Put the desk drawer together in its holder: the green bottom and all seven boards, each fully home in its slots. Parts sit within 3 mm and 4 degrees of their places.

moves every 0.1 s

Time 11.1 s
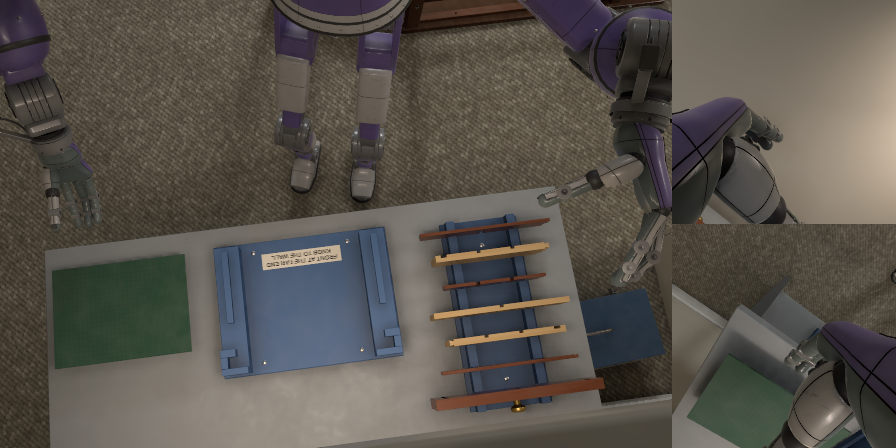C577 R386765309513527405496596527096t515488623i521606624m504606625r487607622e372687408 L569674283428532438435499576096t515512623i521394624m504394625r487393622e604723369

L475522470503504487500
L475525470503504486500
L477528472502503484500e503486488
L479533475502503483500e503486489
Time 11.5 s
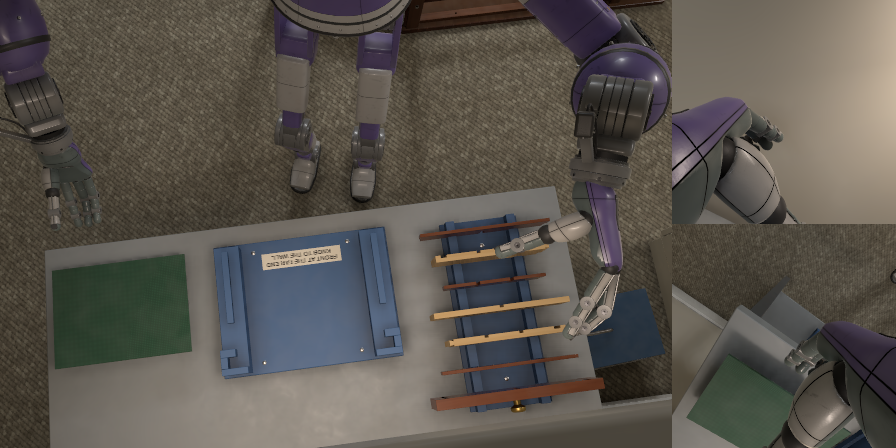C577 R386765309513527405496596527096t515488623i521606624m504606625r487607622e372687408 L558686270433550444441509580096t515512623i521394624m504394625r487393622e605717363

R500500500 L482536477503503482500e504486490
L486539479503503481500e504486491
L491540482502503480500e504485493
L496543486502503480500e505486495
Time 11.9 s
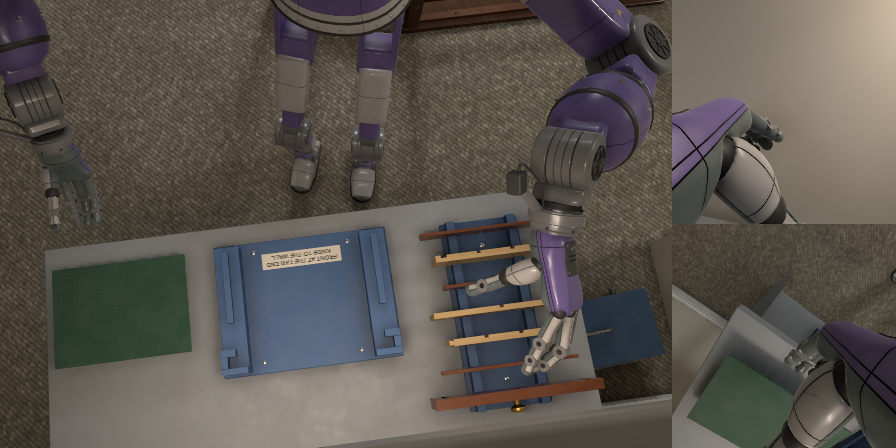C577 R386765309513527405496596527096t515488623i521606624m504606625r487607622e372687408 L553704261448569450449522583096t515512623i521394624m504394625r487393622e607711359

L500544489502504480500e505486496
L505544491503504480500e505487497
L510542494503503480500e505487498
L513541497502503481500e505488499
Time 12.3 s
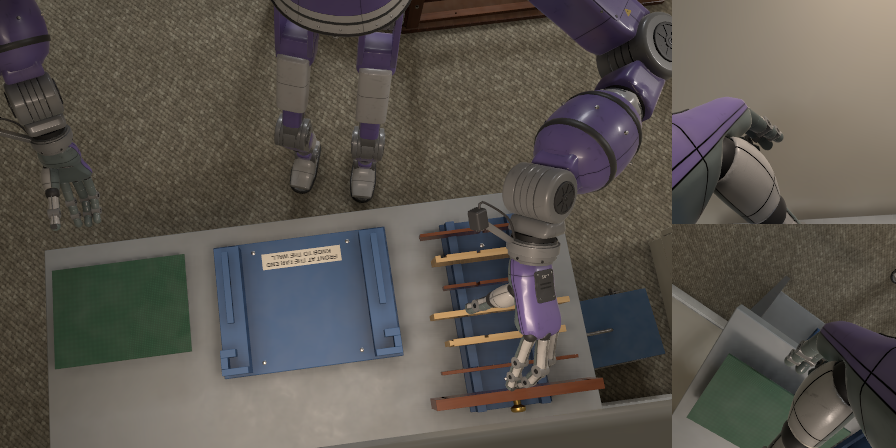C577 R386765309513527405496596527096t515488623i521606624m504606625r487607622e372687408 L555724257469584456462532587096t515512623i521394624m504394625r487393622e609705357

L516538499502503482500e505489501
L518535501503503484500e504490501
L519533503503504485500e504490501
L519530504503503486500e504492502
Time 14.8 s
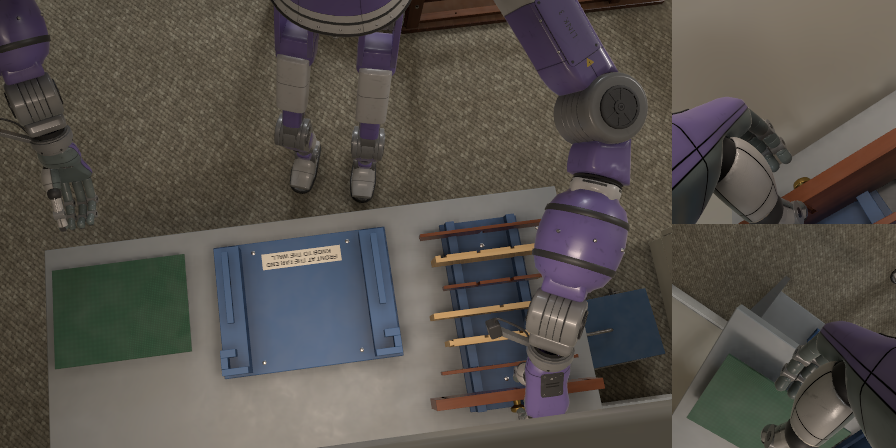C577 R386765309513528405496596527032t515522624i521569626m504569625r488569622e372687408 L577770238500600498486502599039t515480625i521426626m504426625r488425622e590705335

Rt500510500i500494500m500495500r500495500 L500509498i500504499m500502499r500502500
Rt500502499i500496499r500496500 L500505500500500500500t500490498i500506499m500503499
Rt501512496i500489497m500495498 Lt500499500i500499500m500500501
Rt500501500i500499500m500499500 Lm500499500
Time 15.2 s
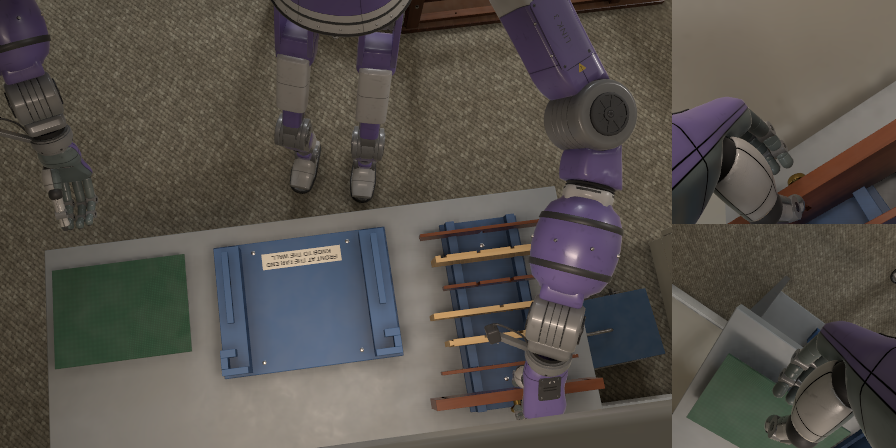C577 R386765309513527405496596527016t515531623i521560624m504563625r488563622e372687408 L577773238500600500487500599029t515474624i521431625m504429625r488427622e587706333

Rt500508498i500497499m500498499
Rt501514496i499493498m500497499 Li500499500
Rt500497501i500502500m500501500 L501503500
Rt500499500i500501500m500499500 L501508499m500500501
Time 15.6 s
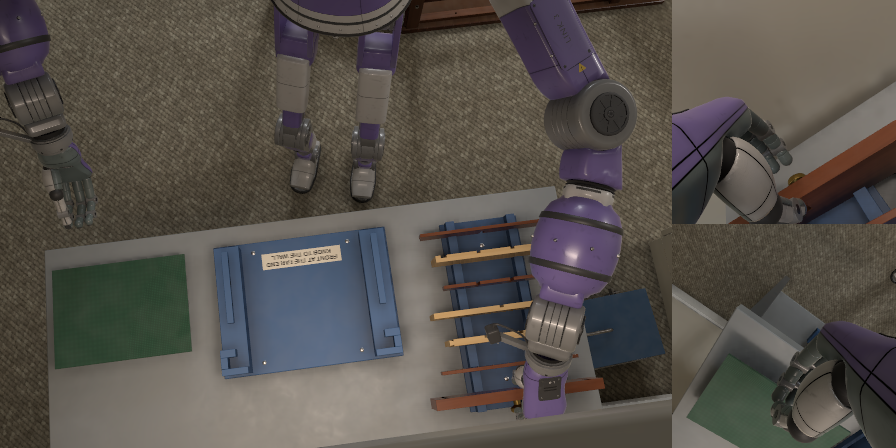C577 R386765309513527405496596527002t516541621i520556623m504560624r488563622e372687408 L577773238500600500486500599035t515478624i521428625m504428625r488427622e587706334

Rt499490503i501507502m500503501 L500514499
L500518500
Ri500503501 L500516500
L500510500
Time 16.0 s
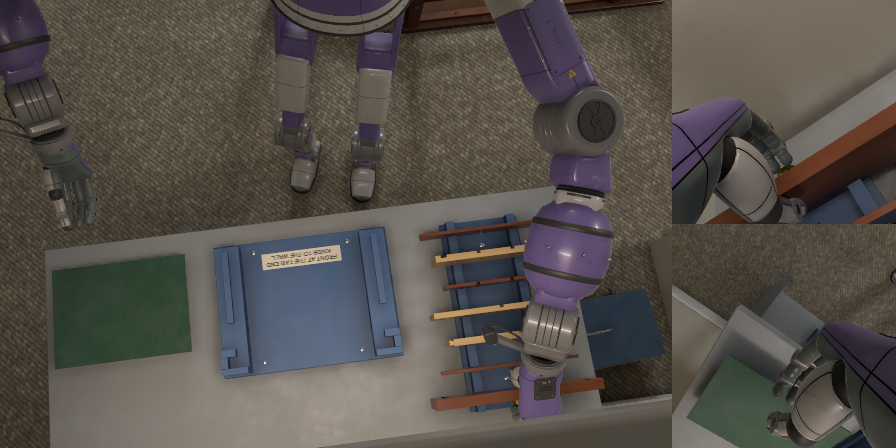C577 R386765309513528405496596527016t515532624i521562625m504562625r488563622e372687408 L577780238500600500486500599035t515478624i521428625m504428626r488427622e584709333

L500504500
hold
hold
L500501500
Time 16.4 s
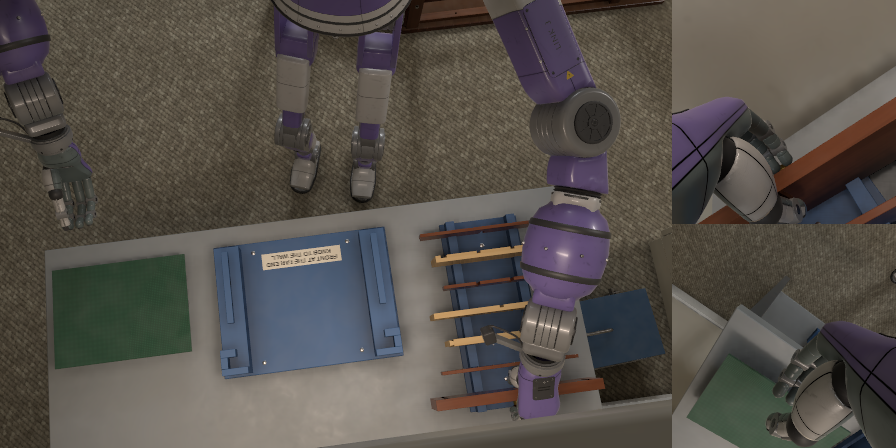C577 R386765309513527405496596527016t515531624i521562625m504563625r488563622e372687408 L577781238500600500486500599035t515478624i521428625m504428626r488427622e583709332

Lt500497500i500503500m500503500r500503500
Lt500495500i500505500m500505500r500505500
Lt500495500m500505500r500505500
Lt500495500i500505500m500505500r500505500
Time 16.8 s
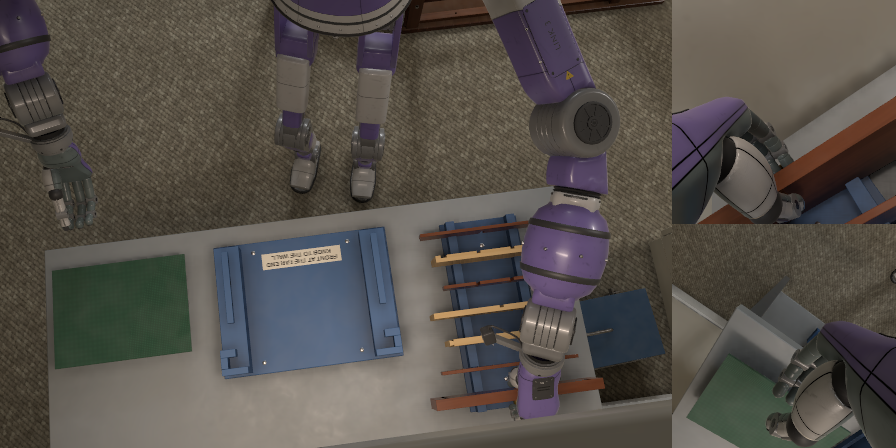C577 R386765309513527405496596527016t515531624i521562625m504563625r488563622e372687408 L577781238500600500486500599025t515473624i521433625m504433625r488432622e583709332

Lt500496500i500505500m500505500r500505500
Lt500496500i500505500m500505500r500505500
Lt500496500i500505500m500506500r500505500
Lt500495500i500505500m500506500r500505500
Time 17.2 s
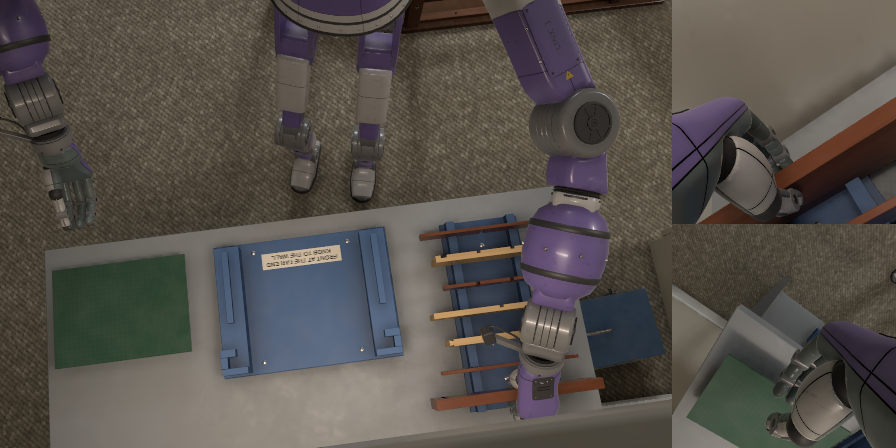C577 R386765309513527405496596527016t515531624i521562625m504563625r488563622e372687408 L577781238500600500486500599016t515469625i521439626m504439626r488439622e583709332

Lt499500500i500505500m500500499r500505500
Lt500492498i500503499m500503499r500502499
Lt502478492i499509496m500506497r500503499
Lt504467486i499515493m500510496r500504498
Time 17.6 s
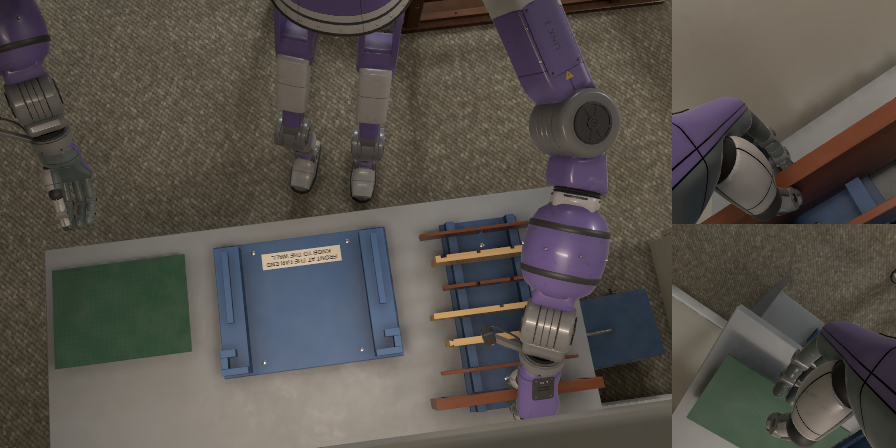C577 R386765309513527405496596527016t515531624i521562625m504563625r488563622e372687408 L577781238500600500487500599013t515468624i521440625m504440626r487440622e583709332

Lt504466484i499517493m501510495
Lt504467485i500518493m501511495r501505498
hold
hold
hold
Lt504468485
hold
hold
Lt503467485
hold
Lt502467485
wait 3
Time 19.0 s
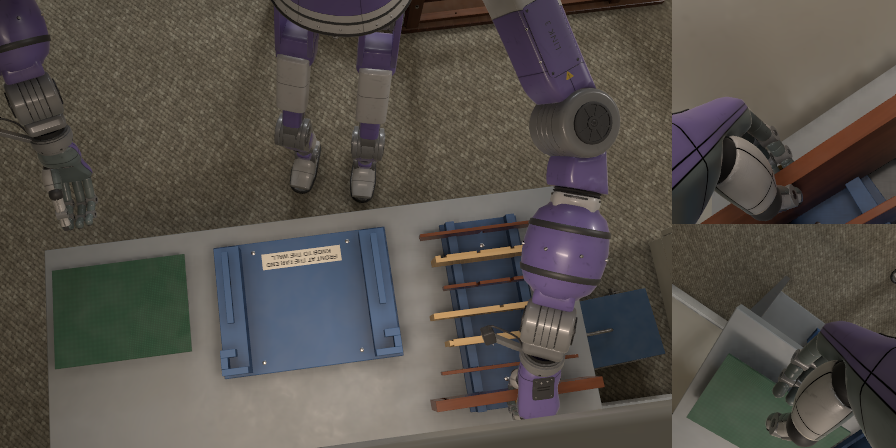C577 R386765309513527405496596527016t515531624i521562625m504563625r488563622e372687408 L577781238500600500487500599012t516467624i523440625m504440625r488440622e583709332

L500497500
L500492500
L500483500e509490500
L500475500e512486501
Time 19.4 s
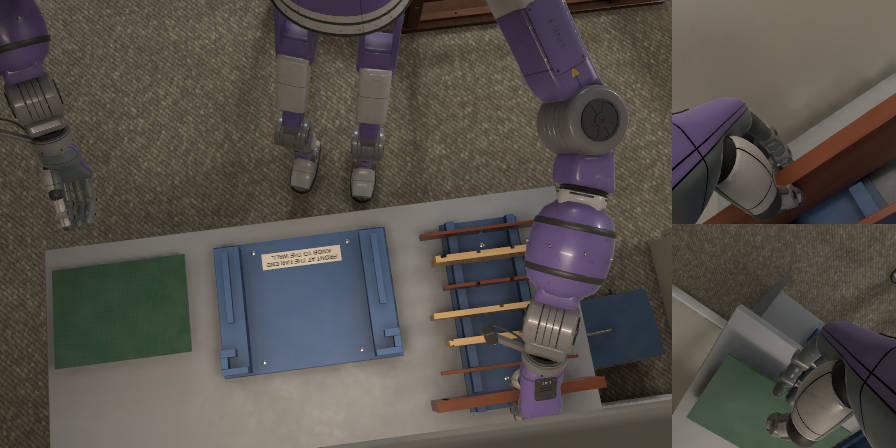C577 R386765309513527405496596527016t515531624i521562625m504563625r488563622e372687408 L577776238500600499487501599012t516467624i523440625m504440625r488440622e585707333

L500465500
L500459500
L500455500
L500458500
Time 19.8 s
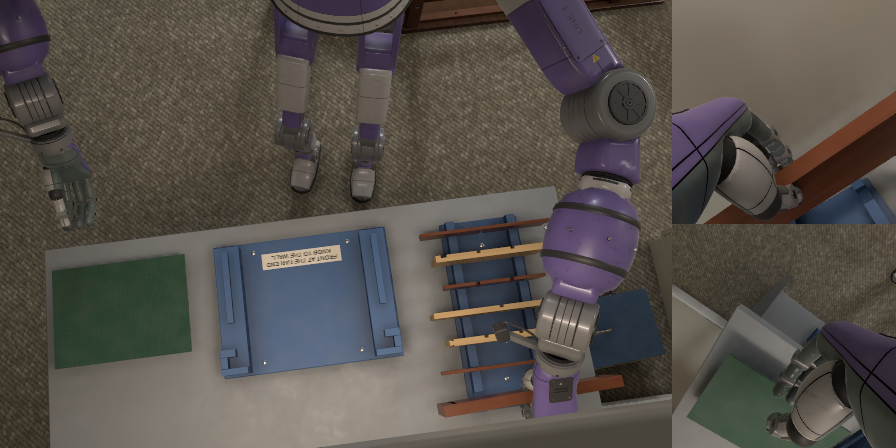C577 R386765309513527405496596527016t515531624i521562625m504563625r488563622e372687408 L577759238500600499486501599012t516467624i523440625m504440625r488440622e591700334

L500466500
L500476500
L500489500
hold
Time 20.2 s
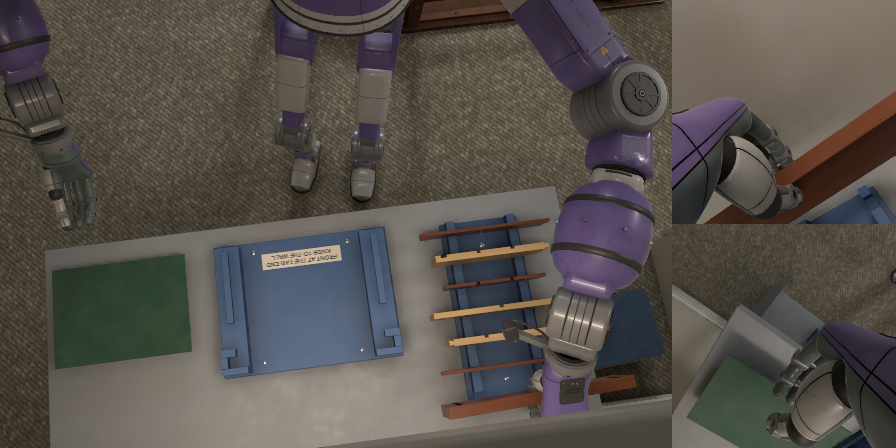C577 R386765309513527405496596527016t515531624i521562625m504563625r488563622e372687408 L577751238500600500486500599012t516467624i523440625m504440625r488440622e594697335

hold
L494499501497500499500
L487500504493500499500
L476501508487500498500
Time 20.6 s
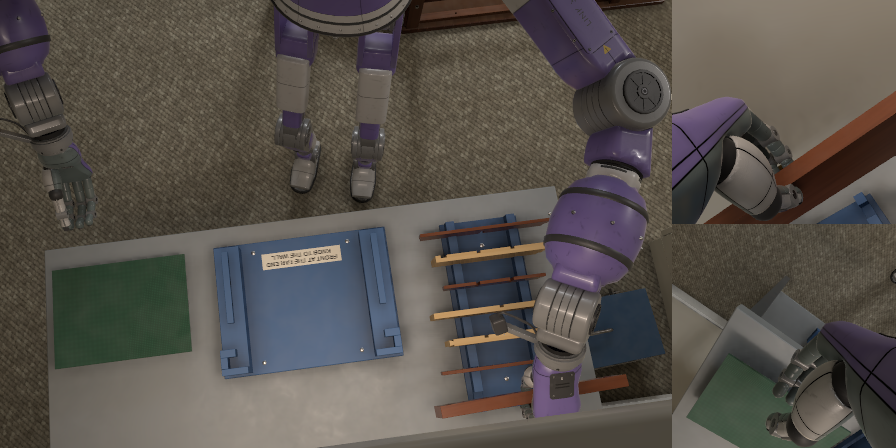C577 R386765309513527405496596527016t515531624i521562625m504563625r488563622e372687408 L573751238501600492486508599012t516467624i523440625m504440625r488440622e595697336

L466501511482501497500e512508514
L457501513479501497500
L451501514478501498500
L448499513481501499500
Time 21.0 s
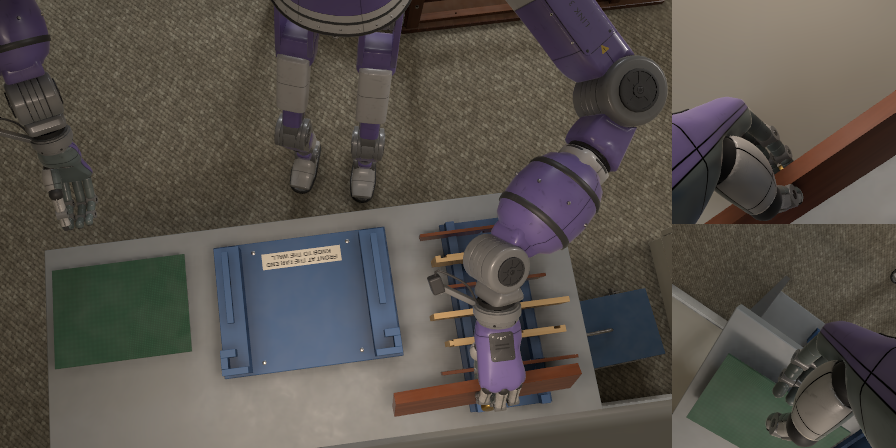C577 R386765309513527405496596527016t515531624i521562625m504563625r488563622e372687408 L554751243505592462489538592012t516467624i523440625m504440625r488440622e598704341

L449498512486501499500
L449498512491500499500e479517490
L450498511495500499500e475513487
L450499510499501499500e472512486
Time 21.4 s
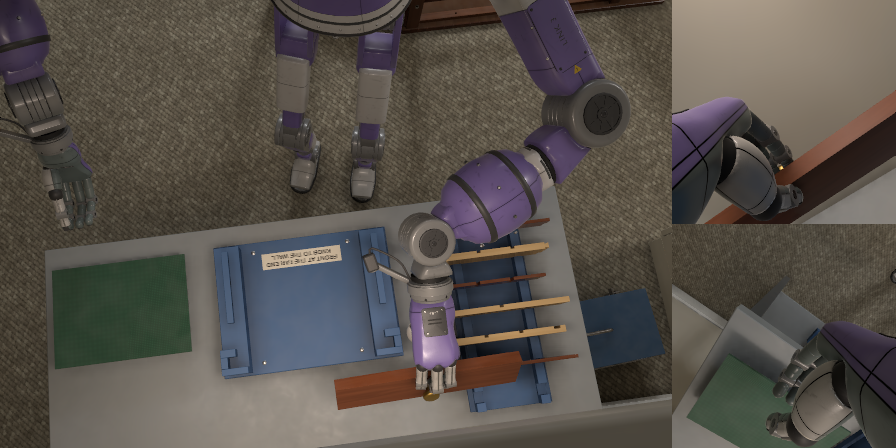C577 R386765309513527405496596527016t515531624i521562625m504563625r488563622e372687408 L531750247506587451490549586012t516467624i523440625m504440625r488441622e589712338

L451501510502501500500e469511485
L451503510506501500500e466509484
L451503509509500500500e463506483
L450504509513500501500e459502483
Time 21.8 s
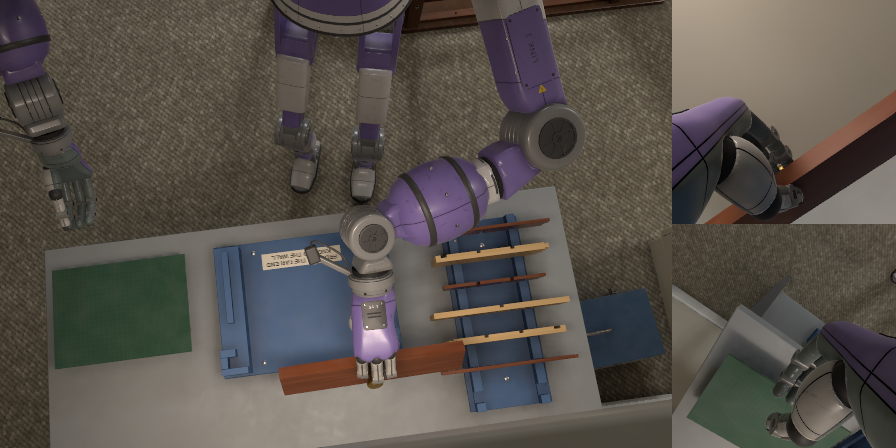C577 R386765309513528405496596527016t515531624i521562625m504563625r488563622e372687408 L510752252505592461490540591012t516467624i523440625m504440625r488441622e574716331

L450506509516501502500e457499484
L455508507516501502500e458498487
L462514506515501501500e462499491
L472517504512501501500
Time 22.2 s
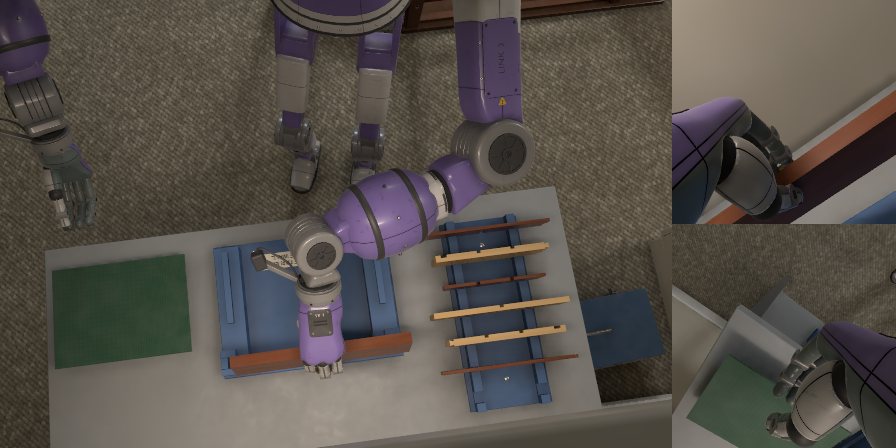C577 R386765309513528405496596527016t515531624i521562625m504563625r488563622e372687408 L491758255503599483491517598012t516467624i523440625m504440625r488441622e556716325

L483517503508500501500
L492515502505500501500
L496510501
L499504500501500500500
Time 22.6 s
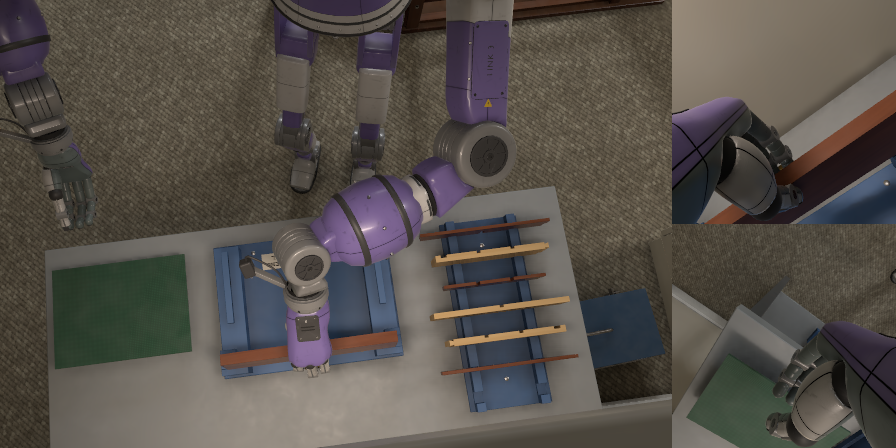C577 R386765309513527405496596527016t515531624i521562625m504563625r488563622e372687408 L488764256502599490490510599012t516467624i523440625m504440625r488441622e550717325

hold
hold
hold
L501502500499500500500
L501504500
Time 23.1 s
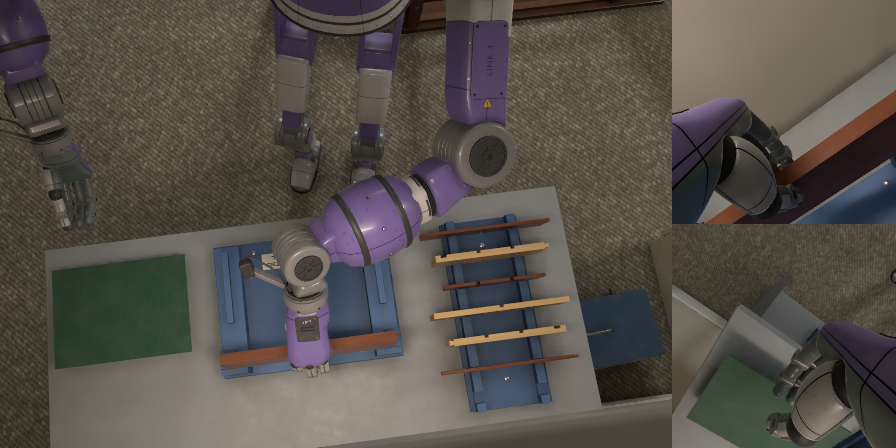C577 R386765309513527405496596527016t515531624i521562625m504563625r488563622e372687408 L488764256502599490490510599012t516467624i523440625m504440625r488441622e550717325

L500504500
L500502500
L500501500
L500501500
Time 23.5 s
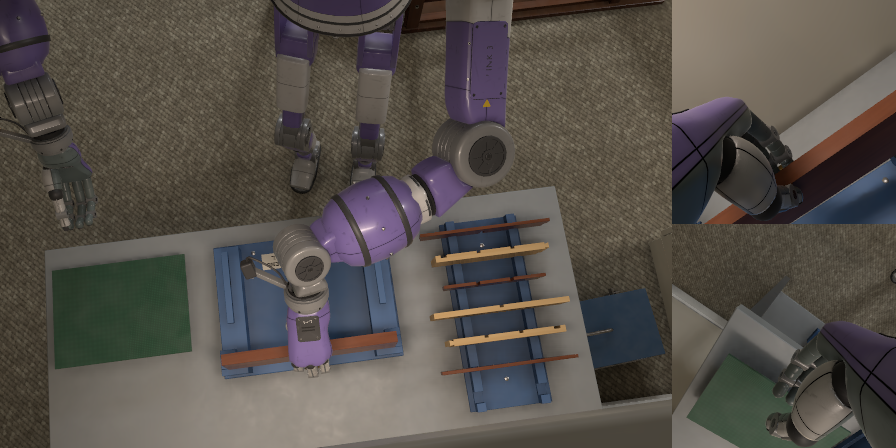C577 R386765309513527405496596527016t515531624i521562625m504563625r488563622e372687408 L488765256502599489490511599012t516467624i523440625m504440625r488441622e549718326

hold
L500500501
L500500502
L500500502
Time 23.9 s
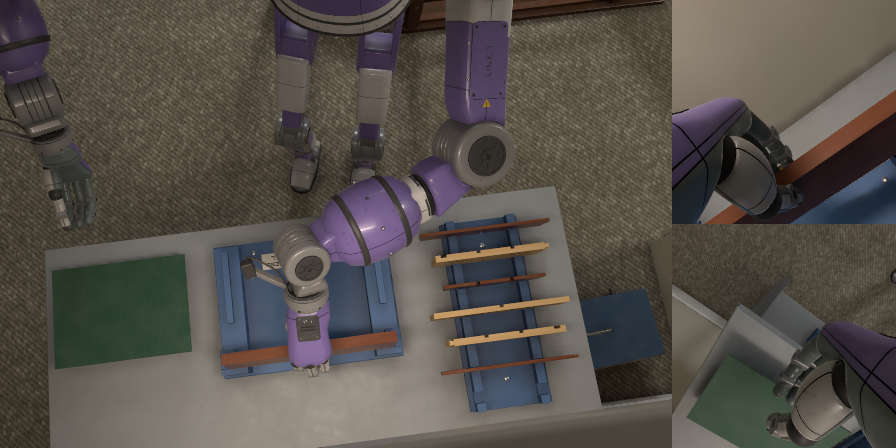C577 R386765309513527405496596527016t515531624i521562625m504563625r488563622e372687408 L488766256502599489490511599012t516467624i523440625m504440625r488441622e550718326

L500500502
L500500501
L500501499502500500500
L500501498504500500500
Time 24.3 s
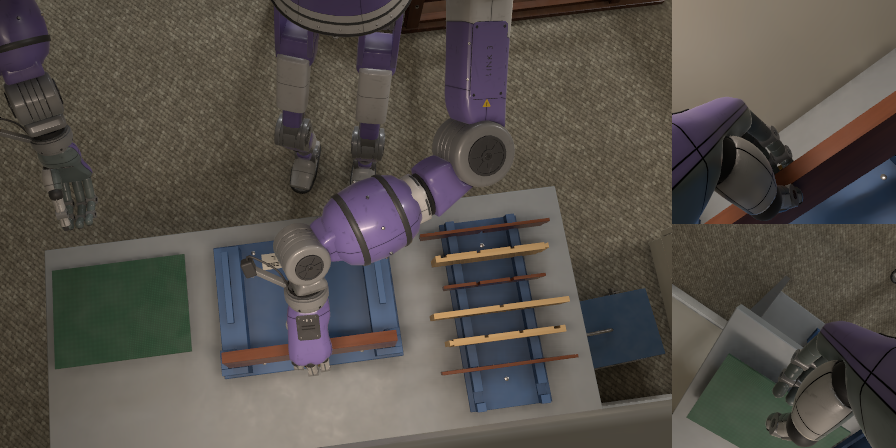C577 R386765309513527405496596527016t515531624i521562625m504563625r488563622e372687408 L488766256502600491490510599012t516467624i523440625m504440625r488441622e549718326

L500501496505500500500
L501501495506500501500
L501501496505500501500
hold
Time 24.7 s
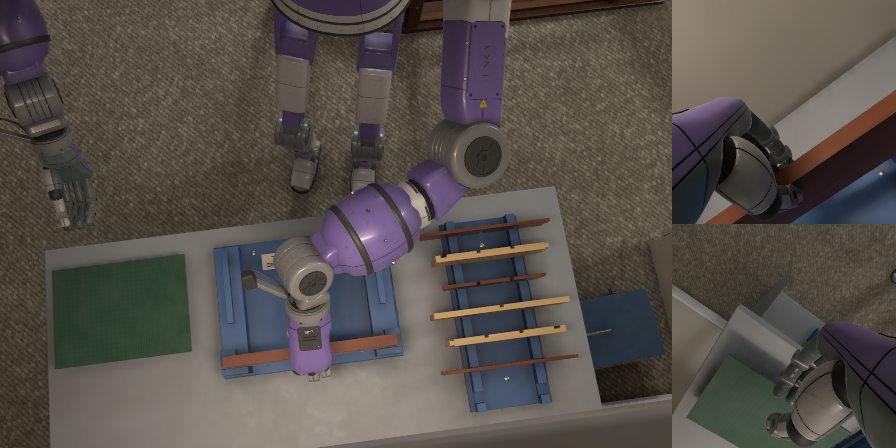C577 R386765309513527405496596527016t515531624i521562625m504563625r488563622e372687408 L488767255501600499490501600012t516467624i523440625m504440625r488441622e547717325

L500499499501500500500
hold
hold
hold
L500501500
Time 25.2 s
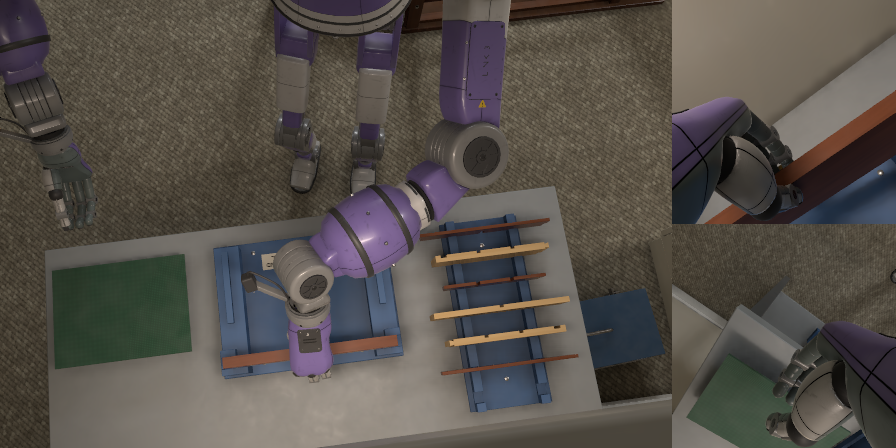C577 R386765309513527405496596527016t515531624i521562625m504563625r488563622e372687408 L488767255501600500490500600012t516467624i523440625m504440625r488441622e547717325

L500503500
L500506500
L500507500
L500507500
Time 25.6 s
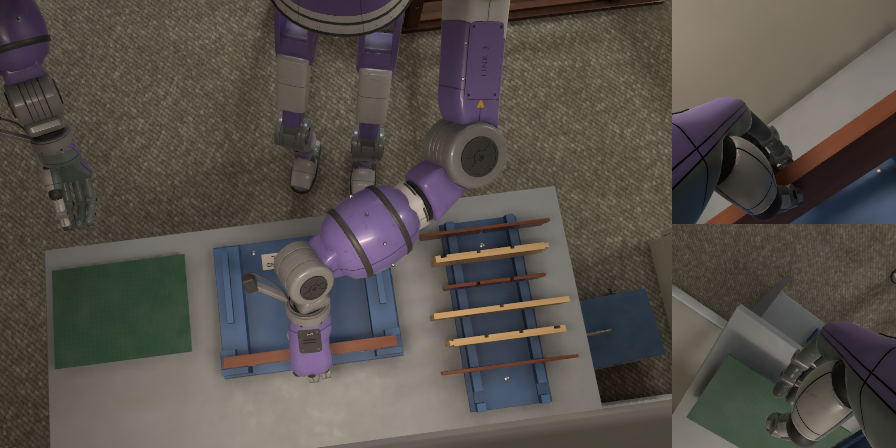C577 R386765309513527405496596527016t515531624i521562625m504563625r488563622e372687408 L488770255501600500490500600012t516467624i523440625m504440625r488441622e546718325

L500505500
L500503500
L500501500
hold
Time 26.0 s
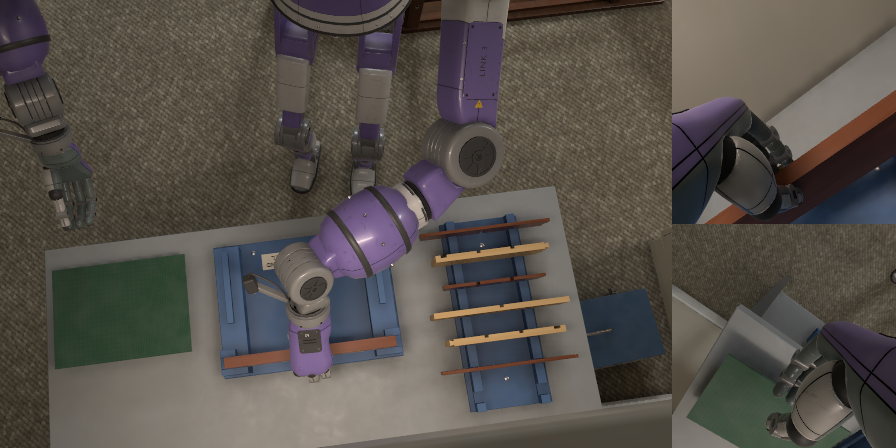C577 R386765309513527405496596527016t515531624i521562625m504563625r488563622e372687408 L488772255501600499490501600012t516467624i523440625m504440625r488441622e546718326

hold
L500500500t502483494i499509497m500506498r500502499
Lt500501500i500501500m500501500r500501500
Li500499500m500499500r500499500
Lt500501500i500498500m500498500r500498500
Lt500501500i500498500m500497500r500497500
Lt500502500i500497500m500497500r500497500
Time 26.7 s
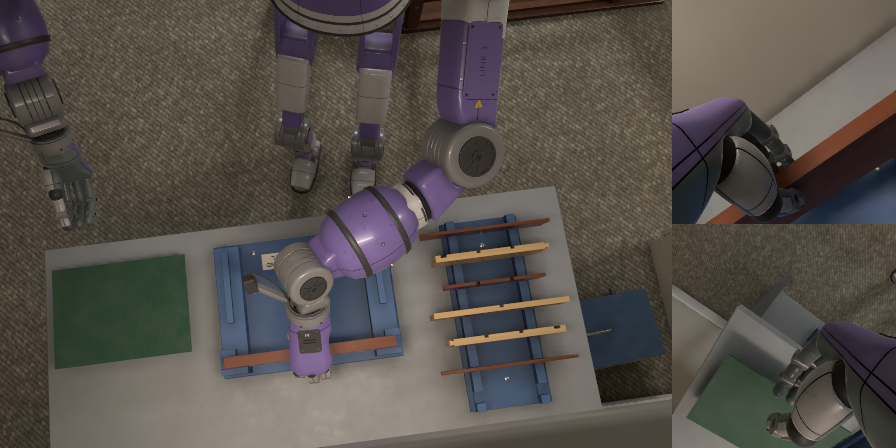C577 R386765309513527405496596527016t515531624i521562625m504563625r488563622e372687408 L488772255501600500490501600017t517470625i523438626m504438626r488438622e546718326

Lt499507500i500492500m500492500r500492500
Li499493500r500492500
hold
Li499498500m500497500
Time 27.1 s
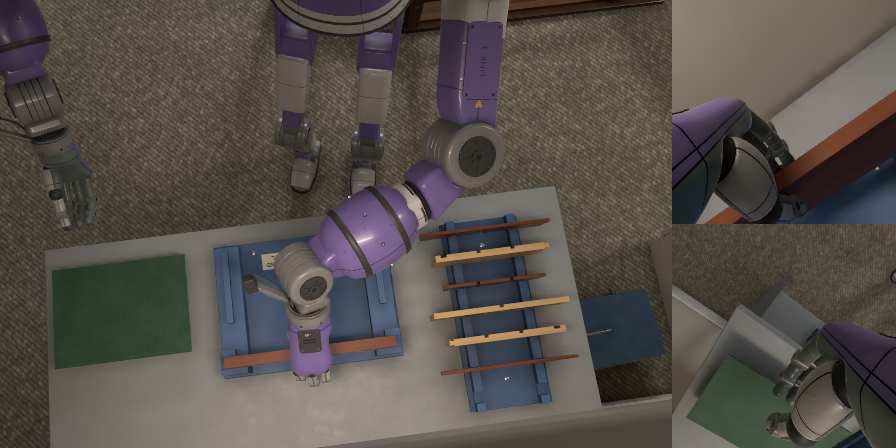C577 R386765309513527405496596527016t515531624i521562625m504563625r488563622e372687408 L488772255501600500490501600031t516477625i522430626m504431626r488430622e546718326

hold
Li499500500
hold
Lm499498500
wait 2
L500498500
L501496500500500501500
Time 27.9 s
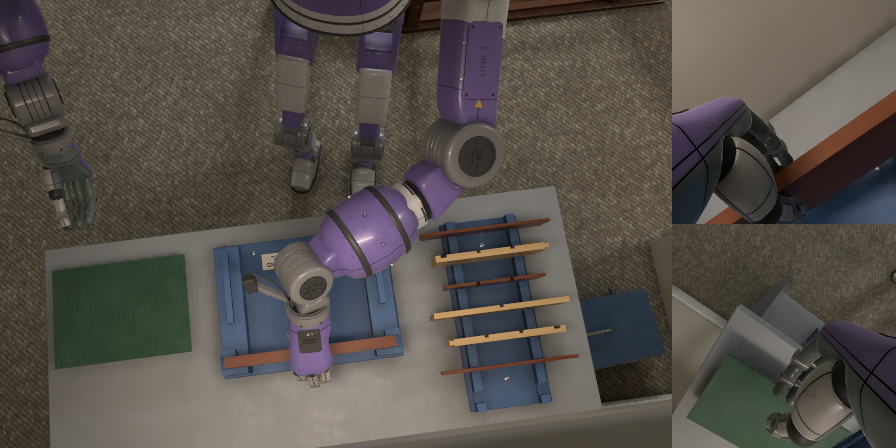C577 R386765309513527405496596527016t515531624i521562625m504563625r488563622e372687408 L488771255501600500490501600033t515477625i521430626m503429625r488429622e546718326

L504492502499500501500
L510487506496500502500m501501500e521499501
L520485512491500503500e538503506
L531486519486500504500e551509515
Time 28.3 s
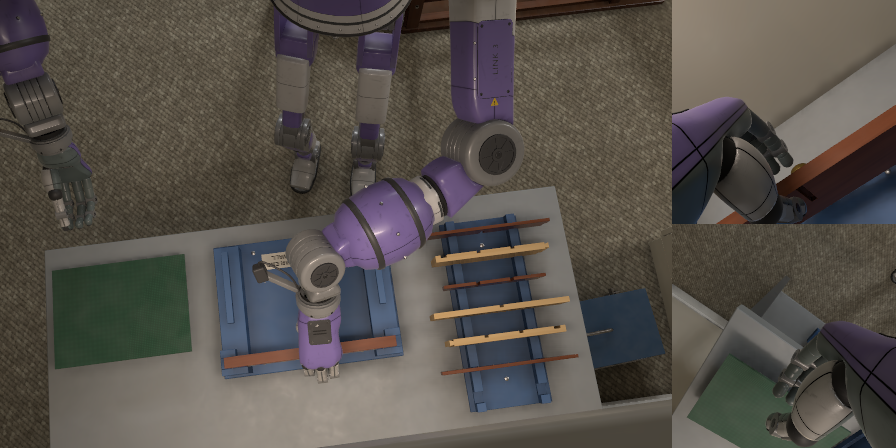C577 R386765309513527405496596527016t515531624i521562625m504563625r488563622e372687408 L493766257498600492490508599033t515477625i521430626m504429625r488429622e556718327

L539489524483499505500e558510523
L544491526483499505500
L546494527486499503500
L546495526491499501500
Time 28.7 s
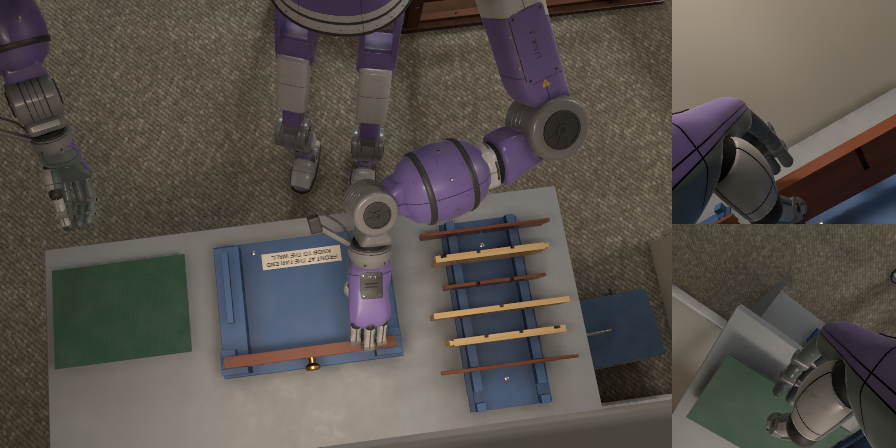C577 R386765309513527405496596527016t515531624i521562625m504563625r488563622e372687408 L511762268492594468488531594033t515477625i521430626m504429625r488429622e580722339

L546497526495499499500
L546498525498499497500e541483525
L546500524501499496500e538478523
L547501524504499496500e536475524
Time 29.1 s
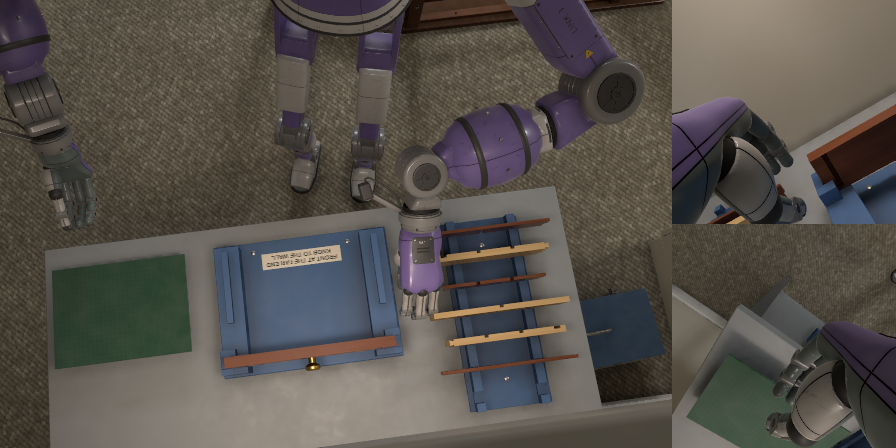C577 R386765309513527405496596527016t515531624i521562625m504563625r488563622e372687408 L531761279496593464488535593033t515477625i521430626m504429625r488429622e599715351

L546503524507499497500e533472524
L546504524509499497500e530468523
L546506523511499497500
L545507522514499498500
